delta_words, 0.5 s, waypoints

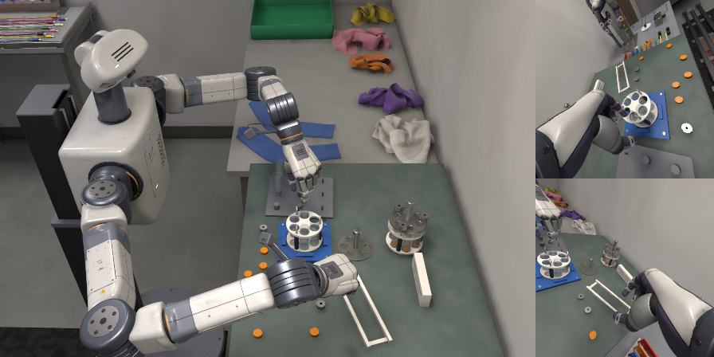R 93 887 702, 2 95 30, 84 -18 51, 21, tips 15 22 125, 15 71 126, 7 44 74, -10 40 66, -22 39 59. L 43 943 1045, 1 100 -1, -45 1 89, 23, tips 15 -20 124, 15 -73 126, 6 -43 74, -10 -40 66, -21 -40 59. Camera 1069, -3 65 76, 100 4 0

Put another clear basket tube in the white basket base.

R right 0 tipaway 0 close 1t500500499i500500500m500500500r500500500l501499499 L left 47 up 3 away 111 ccw 25 tipleft 1 close 1t500500500i500500500m500500500r500500500l500500500
